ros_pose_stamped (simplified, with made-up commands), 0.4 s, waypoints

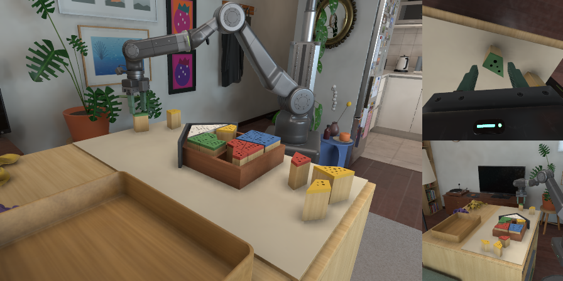R 378 -578 104, 0 0 -100, -100 4 0, 57. Base. Camera 1226 74 354, -87 -34 -35, -37 93 2
pose: {position: {x: 0.3783, y: -0.5785, z: 0.1039}, orientation: {x: -0.692, y: 0.721, z: -0.001, w: 0.001}}
gripper: {position: 0.0574}
base: {forward: 0.0000, left: 0.0000, turn_left: 0.000}

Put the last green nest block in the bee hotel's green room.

pose: {position: {x: 0.3781, y: -0.5790, z: 0.0911}, orientation: {x: -0.696, y: 0.718, z: 0.000, w: 0.001}}
gripper: {position: 0.0174}
base: {forward: 0.0001, left: 0.0000, turn_left: 0.000}
